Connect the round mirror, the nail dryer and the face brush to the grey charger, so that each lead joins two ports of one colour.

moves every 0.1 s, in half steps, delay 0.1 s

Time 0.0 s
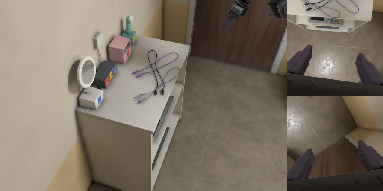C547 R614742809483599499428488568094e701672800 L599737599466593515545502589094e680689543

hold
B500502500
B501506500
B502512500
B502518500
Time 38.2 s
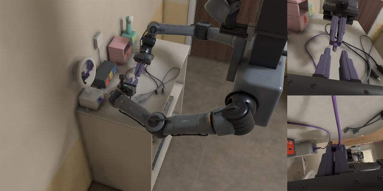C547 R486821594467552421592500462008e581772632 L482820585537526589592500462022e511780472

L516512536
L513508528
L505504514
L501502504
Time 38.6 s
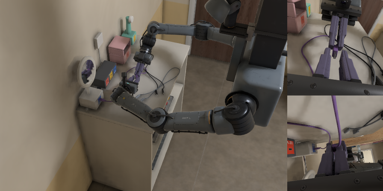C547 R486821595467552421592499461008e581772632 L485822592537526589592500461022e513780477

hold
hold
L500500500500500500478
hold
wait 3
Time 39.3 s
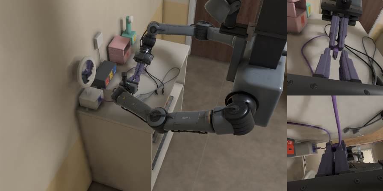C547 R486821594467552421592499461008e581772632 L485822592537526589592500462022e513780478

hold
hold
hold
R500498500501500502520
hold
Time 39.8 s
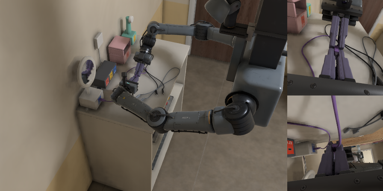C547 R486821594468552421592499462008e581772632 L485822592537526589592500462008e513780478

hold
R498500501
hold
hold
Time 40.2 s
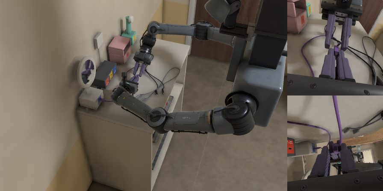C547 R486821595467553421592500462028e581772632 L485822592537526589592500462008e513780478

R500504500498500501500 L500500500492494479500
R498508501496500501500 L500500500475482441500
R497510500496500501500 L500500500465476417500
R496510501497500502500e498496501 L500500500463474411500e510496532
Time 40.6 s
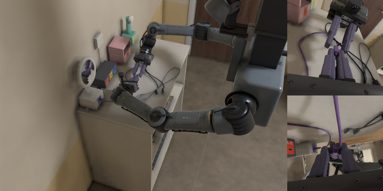C547 R486822595467551420592500462028e580773632 L485822592537526589591468472008e514780479

R497512502497500502500 L500498500462474409500
R498512504496500501500 L501500502462474409500
R498510501 L500500500462474409500
R498504501498500501500 L500500500462474409500
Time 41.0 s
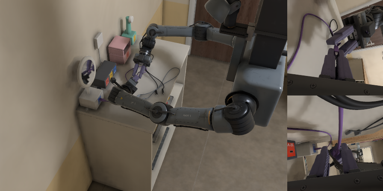C547 R485824595467548419592500462028e579772631 L485822592537526589550413504008e516778486

L500498500472480429500e503490515
L500498500487490468500
hold
hold
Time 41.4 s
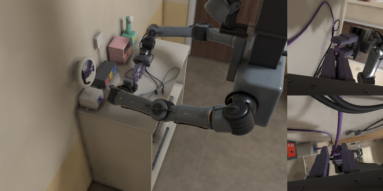C547 R485824595466548419592500462028e579773631 L485822592537526589510403524008e517776490

R500500500 L500500500500500500500
hold
L500502500
hold
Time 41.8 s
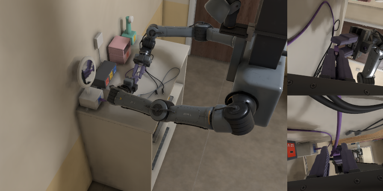C547 R485824595466548419592500462028e579773631 L485822592537526589510403524008e516777489

hold
hold
R500500500500500500472
hold
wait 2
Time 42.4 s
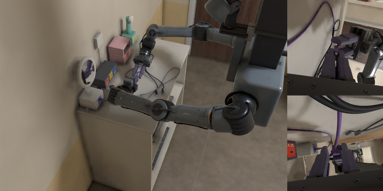C547 R485824595466548419592500462022e579773631 L485822592537526589510403524008e517776490

hold
hold
L500500500500500500514
hold
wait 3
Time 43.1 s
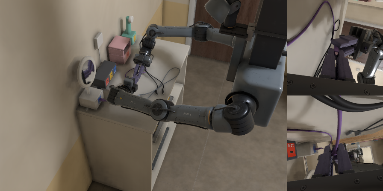C547 R485824595466548419592500462016e579773631 L485822592537526589510403524011e517776490

hold
L494496485
L481488457499498498500e487530443
R494498499502508499500 L477486440491496491500e485538424
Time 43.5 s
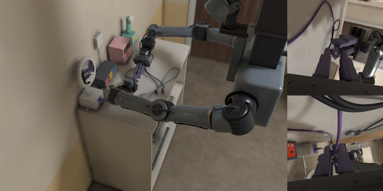C547 R485824595466548419592500462016e579773631 L485822591537526589510403524022e516777488

R488496501502520496500 L485488444483494483500e493528439
R484494509501528494500 L494492460478490479500
R483492514501534494500 L498496470475490479500
R479490512504538495500 L499498471474490477500e492502469
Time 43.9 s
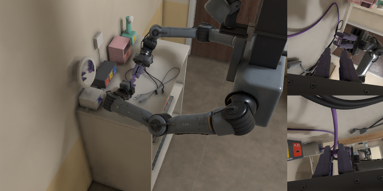C547 R483824596458550424587498451016e585777633 L481819580535532588498406535022e514784475

R479488512504540495500 L497496472474490477500e489492471
R479490512501540494500 L499498471475490479500e488490477
R480490514501538494500 L500496473477490477500e488486479
R481490511504538495500 L500498473475490476500e487480482
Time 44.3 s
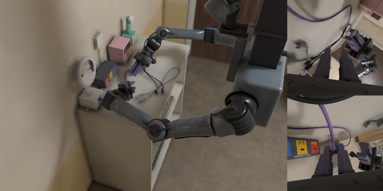C547 R479822598440554440568496427016e595783636 L481818573535543583479417552022e512784468

R481492511504538495500 L499498471474490477500e485476486
R482490513503538493500 L499496471475490479500e487476489
R483490514503538493500 L500496473477490477500e484470492
R483490514503538493500 L499496471474490477500e487466495
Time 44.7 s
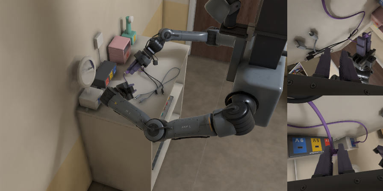C547 R475820601428558461544495411016e598786636 L481818567537552577461433564022e509779465

R484492512503538493500 L499496471474490477500e487466499
R484492512504538495500 L501496470474490477500e488466501
R485490513505538494500 L501496470474490477500e491464504
R485490513504538492500 L502496472477490477500e490464507
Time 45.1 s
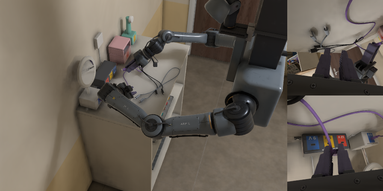C547 R471818604423562484517495402016e596787634 L481817561541560569446455571022e506772464

R485490513503538493500 L500496473477490477500e489462513
R488492514503538493500 L501496470474490477500e489456515
R489492513503538493500 L502494472474490477500e492454516
R488490511503534493500 L501494474476490480500e493458515
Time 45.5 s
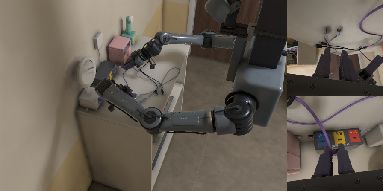C547 R468816607425566508487497401016e589787630 L481816554547564561434480573022e505764466

R490492510504530495500 L501496477480492482500e497462517
R495494506502522496500 L500498483486496488500e500470517
R500500503
hold
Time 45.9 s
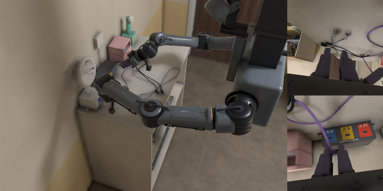C547 R466814609432569525466500406016e582787624 L481815549552566554429499570022e504756469

L501500502500500500500
hold
R498514504
R497538510
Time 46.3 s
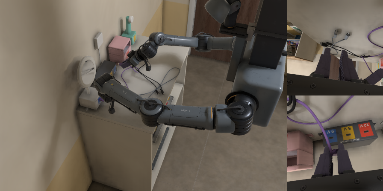C547 R466814610432569525465500406016e581787624 L481815549552566554429500570022e504755470

R496556515
R496562515 L502500499
R492550513
R488530511e500494503
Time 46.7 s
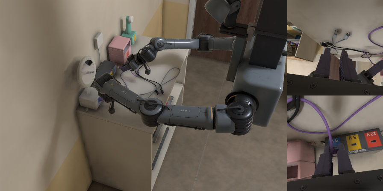C547 R465825612432569525465500406016e584789625 L481815549552566554429500570022e504755469

R485514510
R484504509
R488502504
hold
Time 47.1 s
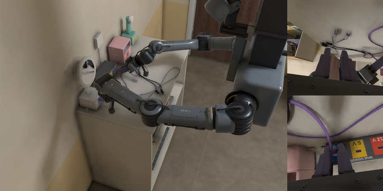C547 R462829615432569525465500406016e583788625 L481815549552566554429500570022e504755469

R499500498
hold
hold
hold
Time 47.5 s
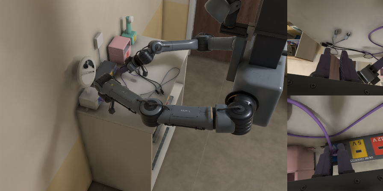C547 R461829615432569525465500406016e583788625 L481815549552566554429500570022e504755469

R498498501
R497498500
R497498500
R496500501
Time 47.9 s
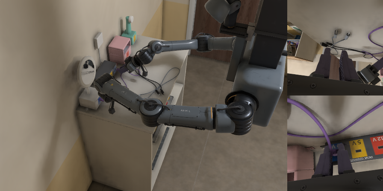C547 R461829615432569525465500406016e582788625 L481815549552566554429500570022e504755469

R495500503
R492498503
R492498503
R491496504
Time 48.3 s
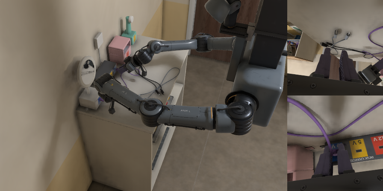C547 R460829615432569525465500406016e581787624 L481815549552566554429500570022e504755469

R489494505
R486494505
R485492506
R482490506
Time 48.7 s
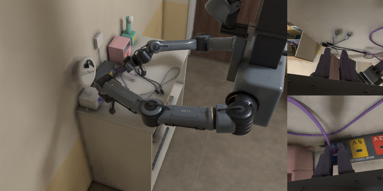C547 R459829616433570525465500406016e580787623 L482816549552566553429500570022e504755469

R479490508
R477490509
hold
hold
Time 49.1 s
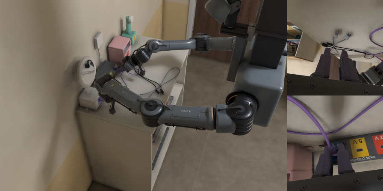C547 R458829616433570525465500406016e579786623 L482816549553566553429500570022e504755469

hold
hold
R494496502
R503502498
hold
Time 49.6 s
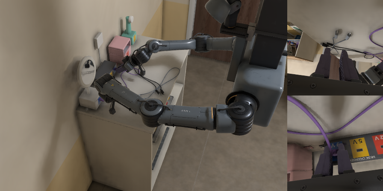C547 R458829616433570525465500406016e579787623 L481816549552566553429500570022e504755469

R503502498
hold
hold
R502500499500500500511 L501498494
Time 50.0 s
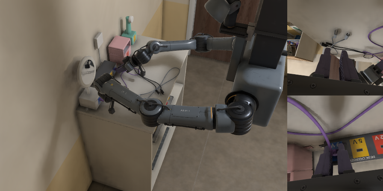C547 R458829616432569525465500406016e580787623 L481815549552566554429500570022e504755469

R499500498 L503496488
L502494482e494498467
R503496498 L503492480e493496463
R521478492 L502492479e496496463
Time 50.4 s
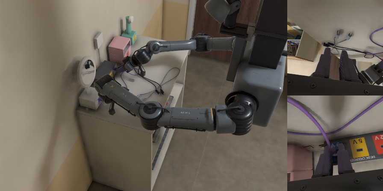C547 R458829616432569526465500406023e580787623 L481814546552566553429500570022e503755465

R541462485500498500500 L504494478e497498465
R550462477502488499500 L505494479e497496468
R548468468500478500500 L504492482e497494472
R540482464500472500500 L502494486e499494478
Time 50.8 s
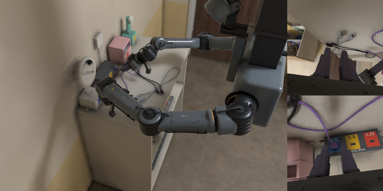C547 R467822611430568522471500404027e585788627 L482813542552566553429500570022e502755457

R532496462500466500500 L502496489e498494484
R530502459500464500500
R529502462500464500500
R529502462500464500500
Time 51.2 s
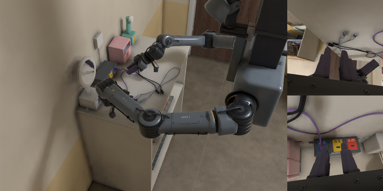C547 R474820603427568504495500400027e592788631 L483812540552566554429500570022e502754454

R529502462500464500500
R529502462498464501500
R530502463498464501500e519490516
R532500462500464500500
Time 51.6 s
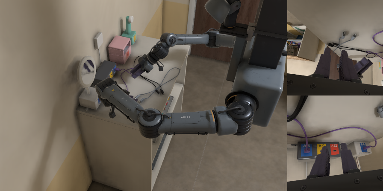C547 R480821594428568483522500403027e598788635 L482812540552566554429500570022e502754454

R532500462500464500500
R531500461498464501500
R532502462500464500500
R533502464500464500500
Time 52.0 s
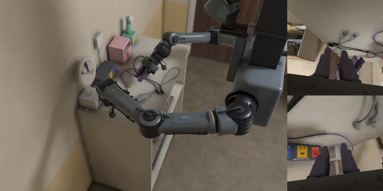C547 R488821586435567465548500412027e601786637 L482812540552566554429500570022e502754454

R532502465500464500500
R527500469500470500500
R521500475500476500500
R514500485498486501500
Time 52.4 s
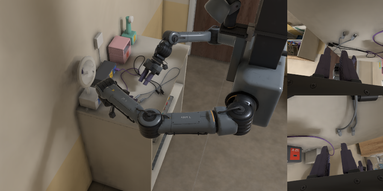C547 R494821579445567450568501426027e601785638 L482812540552566554429500570022e502754454

hold
hold
hold
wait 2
R520496515502506499500 L520506510499488498500
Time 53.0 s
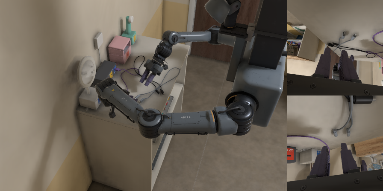C547 R495821577447567448571500429027e601785638 L482812540552566554429500570022e502754454

R543492533502514499500 L539510524499474498500e511552426
R561494545500520497500 L553512529500466500500e517558417
R568492550499524498500 L555510532501462502500
R566488554500524500500 L553508533501460502500
